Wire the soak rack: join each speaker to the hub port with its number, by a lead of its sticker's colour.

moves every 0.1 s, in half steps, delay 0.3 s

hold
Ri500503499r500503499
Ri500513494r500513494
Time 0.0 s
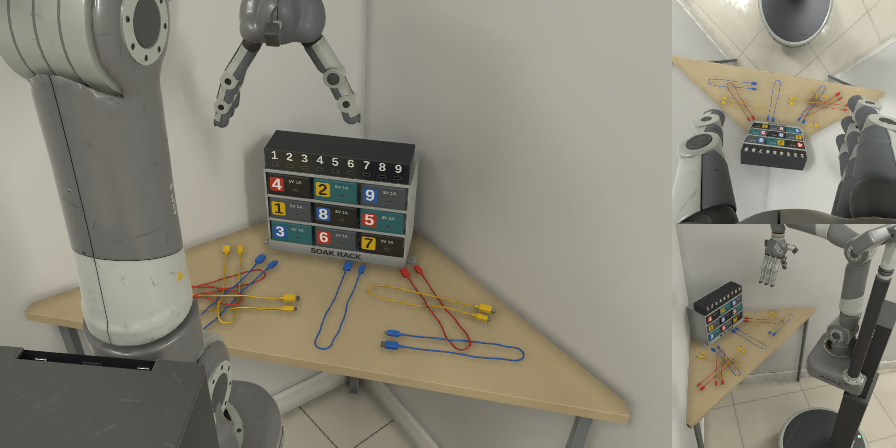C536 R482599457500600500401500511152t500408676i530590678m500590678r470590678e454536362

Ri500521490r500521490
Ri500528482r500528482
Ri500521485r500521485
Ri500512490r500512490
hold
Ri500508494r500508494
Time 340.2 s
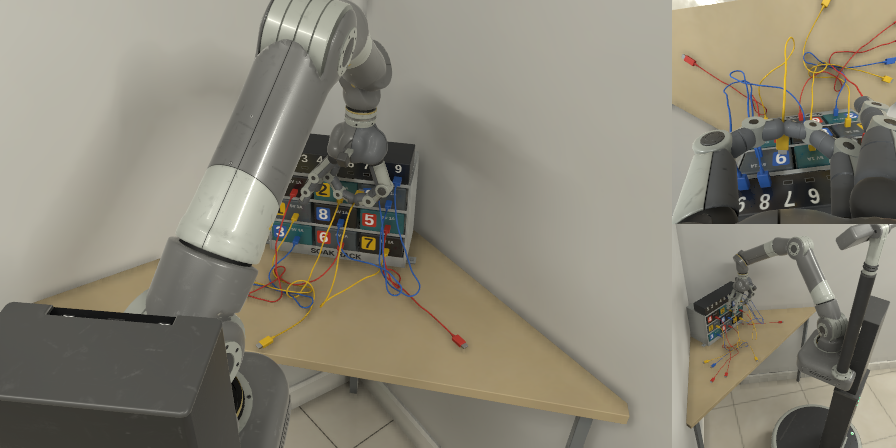C536 R509678518496600494405498532000t500489659i530599674m500507662r470599674e492568435

Rt500518487i500498501m500472479r500497501
R500500500t500515490i500493503m500477484r500493503
Rt500512492m500480487
hold
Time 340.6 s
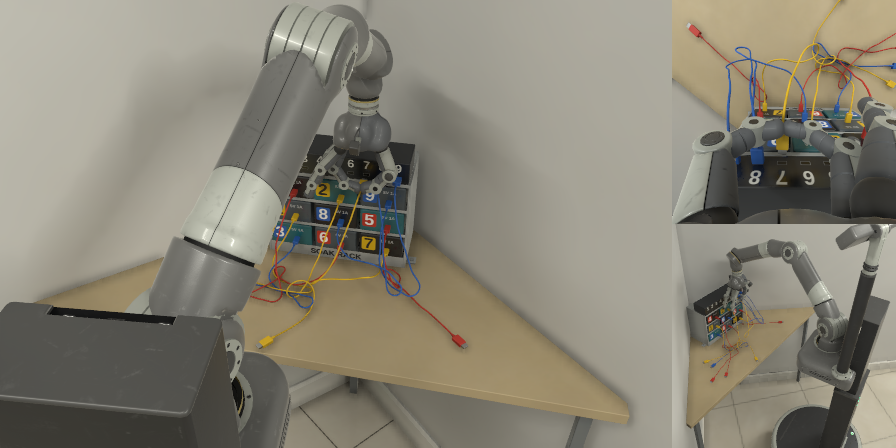C536 R511678523498600493403500525000t500489659i530600673m500507662r470600674e492573439

hold
hold
hold
hold
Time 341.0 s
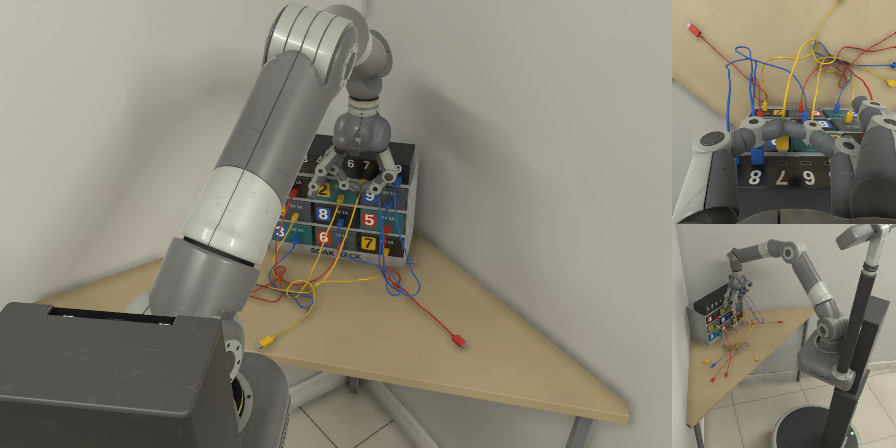C536 R511678523499600493403500525000t500489659i530594676m500507662r470594676e492572439

hold
hold
hold
hold
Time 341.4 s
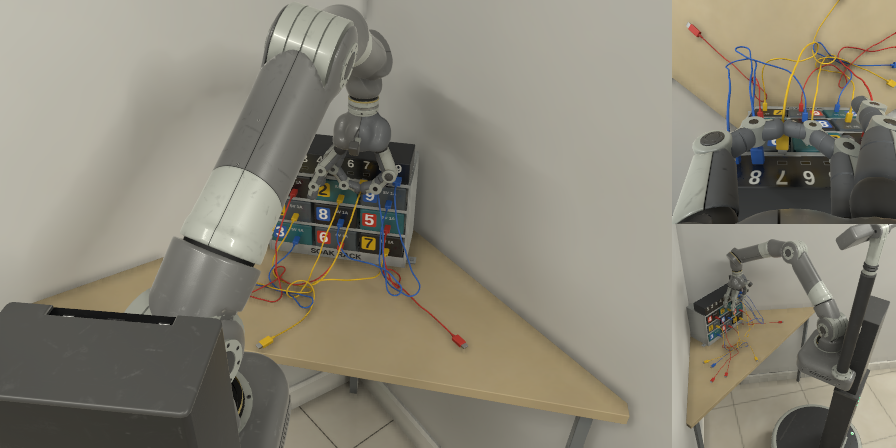C536 R511678523499600493403500525000t500489659i530594676m500507662r470594676e492572439

hold
hold
hold
R501496506499498494500
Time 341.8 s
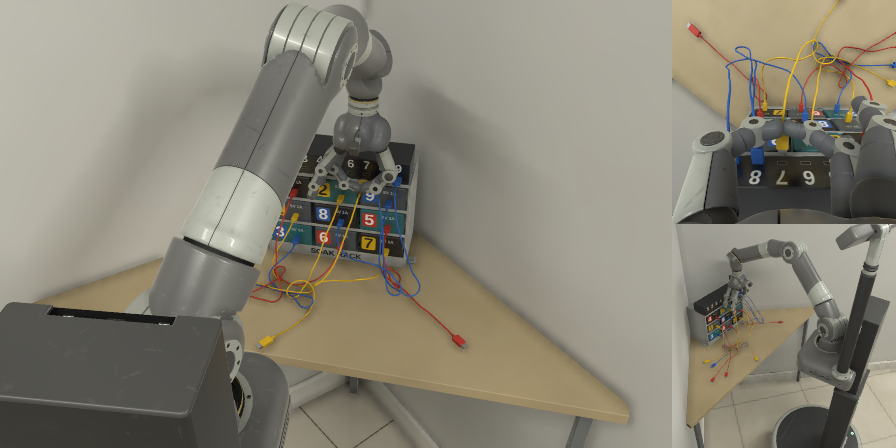C536 R511678523499600493403500525000t500489659i530594676m500507662r470594676e492572439

R503494510496496488500
R501496511t500514491i500501500m500478485r500501500
R502500512t500512492m500480487
R503500510
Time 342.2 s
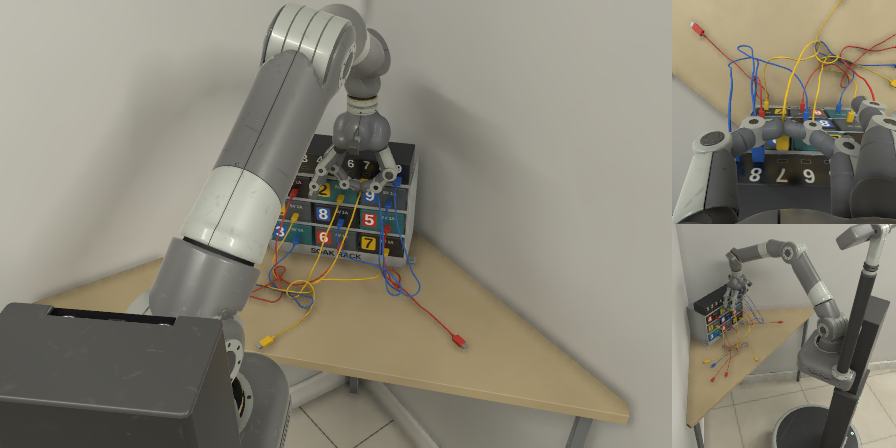C536 R512677524503600492403505524000t500489659i530594676m500507662r470594676e490573440

R502500508
R500498509r500499500
R501500506502498499500
R500500504504494498500t500514491m500478485
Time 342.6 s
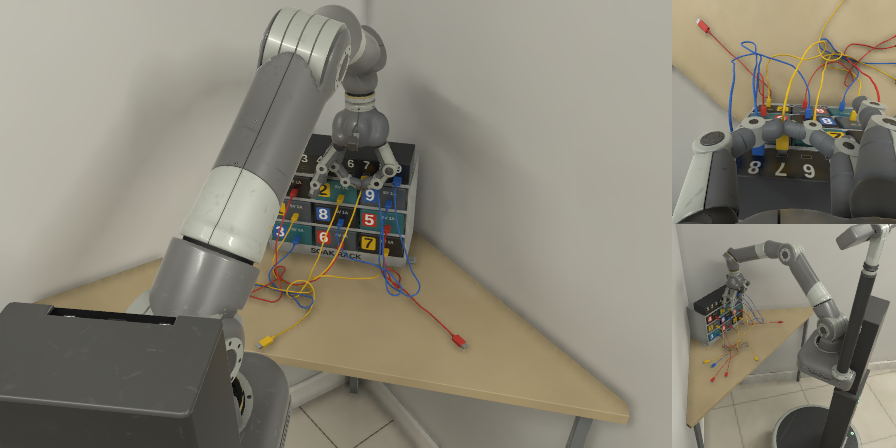C536 R512677527504600492403506523000t500489659i530595676m500507662r470595676e490575442

R500498504504494498500t500516489m500475482r500501500
R500498504502494499500t500518487m500472478
R498498505502492499500t500520485m500469475
R499498507504492500500t500522483m500466471
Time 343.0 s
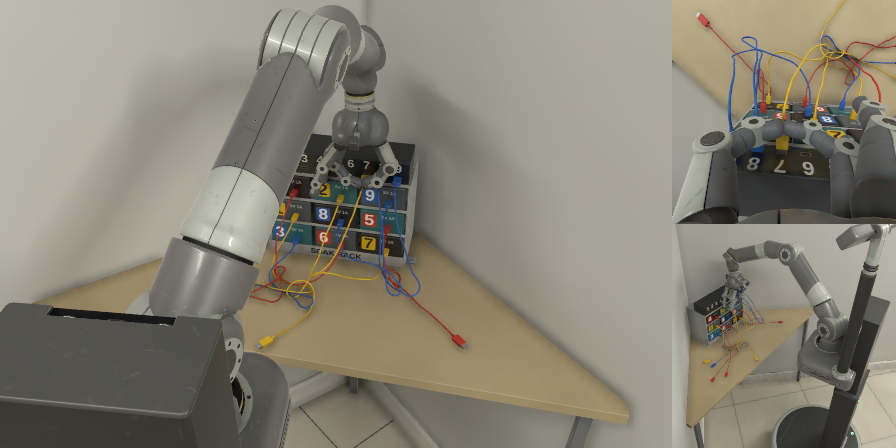C536 R512677527505600493402506520000t500489659i530595676m500507662r470594676e490574442

R500498509504494500500t500524481m500464468
R500498513502494499500
R501498520
R502496524
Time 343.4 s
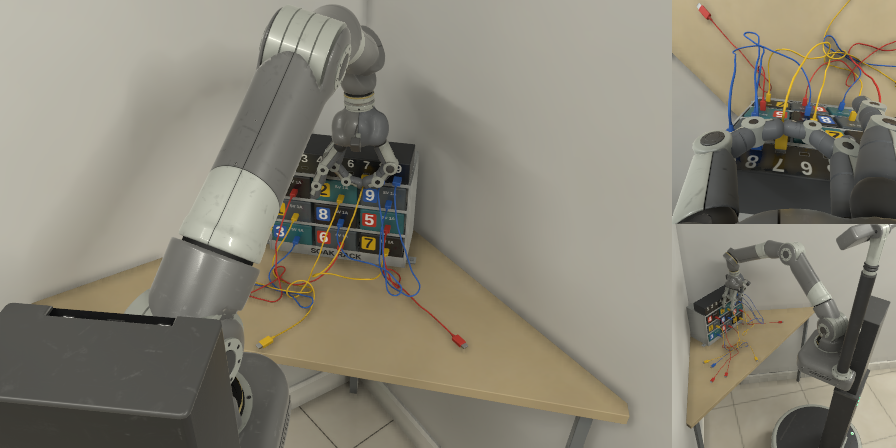C536 R512677528505600495401506516000t500489659i530595676m500507662r470595676e490574441

R502498524
hold
R502498521
hold
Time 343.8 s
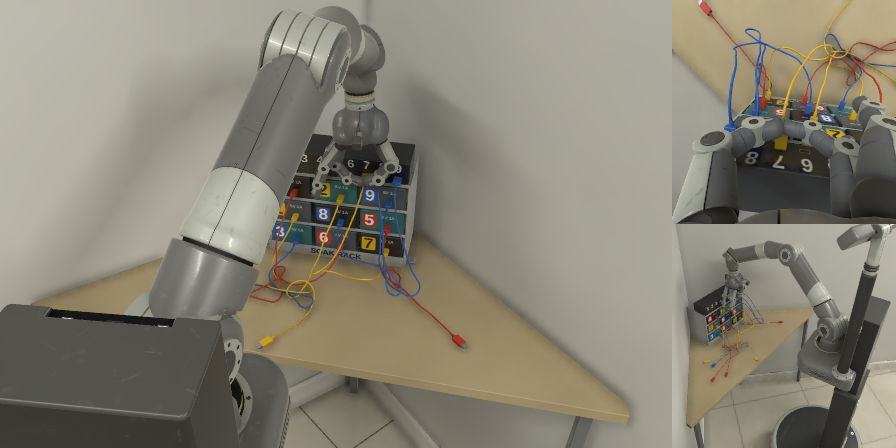C536 R513677529505600495401506515000t500489659i530595676m500507662r470595676e490576442

hold
hold
hold
hold
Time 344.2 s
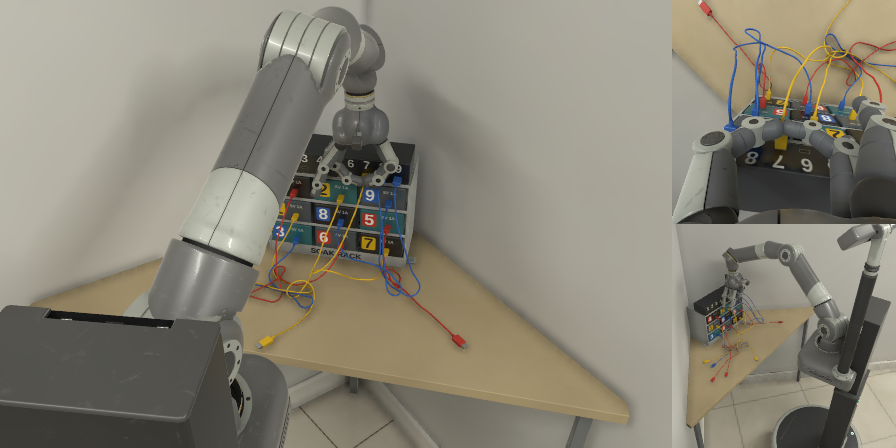C536 R513677529505600495401506515000t500489659i530595676m500507662r470595676e490576442

R502498512t500522483i500502499m500467471r500502499
R499500503t500510491i500514493m500483485r500508496
R499500503t500496498i500524486m500503496r500518490
R499500503t500491499i500522486m500511498r500521487
Rt500490500i500518486m500513499r500519488
